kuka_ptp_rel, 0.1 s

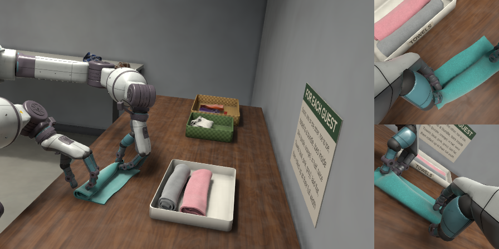R joints 131 52 -107 133 33 -81 96, 682 -141 838, 22 -4 -97, 97 -9 22, 36, tips 21 29 153, 30 86 155, 6 86 155. L joints 119 31 -83 87 90 -86 43, 755 31 838, -59 1 -81, -77 27 57, 4, tips 22 -46 152, 30 -70 153, 6 -70 154. Torso joints 293. Base. Camera 1093 -1069 1402, -10 94 -33, 99 14 9

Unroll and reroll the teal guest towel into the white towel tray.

R: PTP_REL {A1 -0.07, A2 0.03, A3 -0.02, A4 -0.05, A5 -0.09, A6 0.07, A7 0.00}
R: GRIP(37.2)
L: GRIP(0.0)
